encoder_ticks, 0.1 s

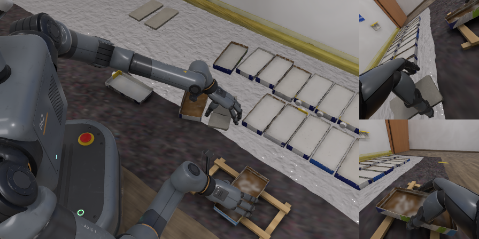R joints 33 18 -76 68 -20 -64 152, 607 -10 56, 49 34 -80, 66 -75 9, 89, tips 17 -2 125, 29 103 125, 6 105 127, -18 109 120. L joints 19 42 -31 74 53 -37 -9, 616 330 44, 2 0 -100, -93 38 -2, 96, tips 17 13 122, 29 -106 123, 6 -107 124, -18 -107 121. Torso joints 7. Camera 353 -541 1095, 7 64 -77, 99 -11 0
2428,2253,1183,2824,1821,1318,3783,89,17,-2,125,29,103,125,6,105,127,-18,109,120,2267,2527,1690,2891,2654,1624,1948,96,17,13,122,29,-106,123,6,-107,124,-18,-107,121,7

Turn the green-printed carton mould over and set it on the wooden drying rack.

2428,2254,1184,2825,1821,1319,3783,74,17,10,126,29,101,125,6,98,127,-18,106,121,2267,2527,1690,2891,2654,1623,1948,96,17,13,122,29,-106,124,6,-107,124,-18,-107,121,7
